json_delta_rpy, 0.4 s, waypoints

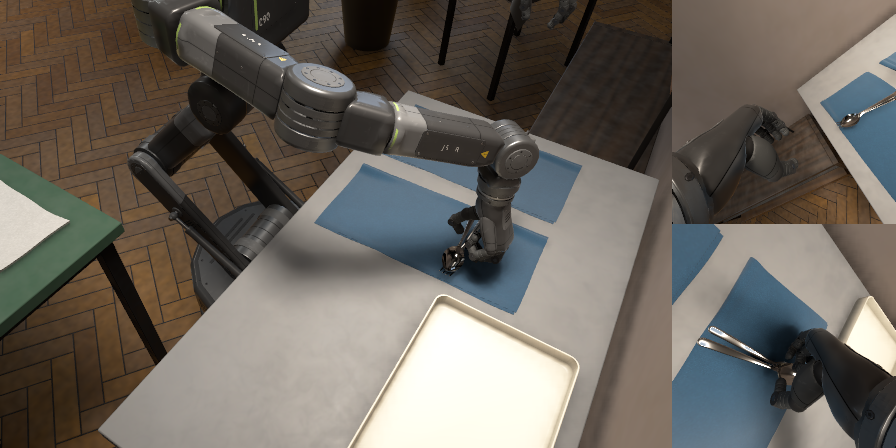R 569 -164 33, -55 -5 -83, 82 -21 -53, 19, tips 17 23 106, 17 71 108, 6 44 74, -10 40 66, -22 39 60. L 529 301 244, 0 0 -100, -100 6 0, 39, tips 15 -20 124, 21 -74 125, 4 -74 125, -12 -75 122, -27 -77 109. Base. Camera 640 -800 767, -30 58 -75, 88 48 1

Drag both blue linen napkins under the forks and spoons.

{"right": {"position": {"x": 20.3, "y": 22.9, "z": 38.0}, "rotation": {"roll": 2.6, "pitch": -27.3, "yaw": 5.8}, "thumb": {"thumb_x": -0.1, "thumb_y": -0.1, "thumb_z": -0.1}, "index": {"index_x": -0.1, "index_y": -0.3, "index_z": 0.0}, "middle": {"middle_x": 0.0, "middle_y": 0.0, "middle_z": 0.1}, "ring": {"ring_x": 0.0, "ring_y": 0.0, "ring_z": 0.1}, "little": {"little_x": 0.2, "little_y": 0.0, "little_z": 0.1}}, "left": {"position": {"x": -0.4, "y": -0.1, "z": 0.3}, "thumb": {"thumb_x": -0.7, "thumb_y": 0.2, "thumb_z": -0.1}, "index": {"index_x": 0.0, "index_y": 0.6, "index_z": 0.1}, "middle": {"middle_x": 0.0, "middle_y": 0.1, "middle_z": 0.0}, "little": {"little_x": 0.1, "little_y": 0.2, "little_z": 0.0}}, "base": {"forward": 0.1, "left": 0.1, "turn_left": 0.0}}
